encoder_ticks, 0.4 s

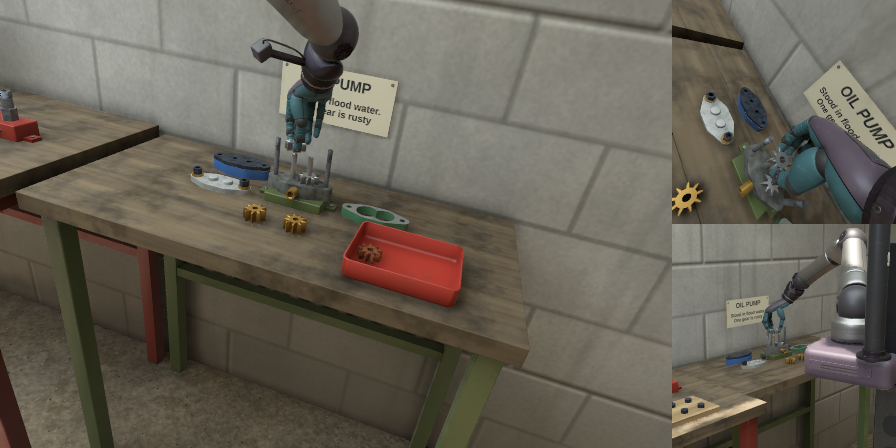R joints 63 60 37 68 5 44 -73, 578 -343 124, 0 0 -100, 92 40 0, 25, tips 15 26 124, 20 66 125, 4 66 126, -12 60 121, -28 62 109. Torso joints 698. Base. Camera -213 -498 389, 88 6 -47, 14 -98 14
2769,2727,2467,2821,2103,2552,1215,25,15,26,124,20,66,125,4,66,126,-12,60,121,-28,62,109,698,0,0,2048

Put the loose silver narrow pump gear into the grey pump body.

2774,2742,2476,2823,2101,2543,1189,10,16,44,119,20,55,122,4,58,123,-12,61,121,-28,62,109,698,0,0,2048
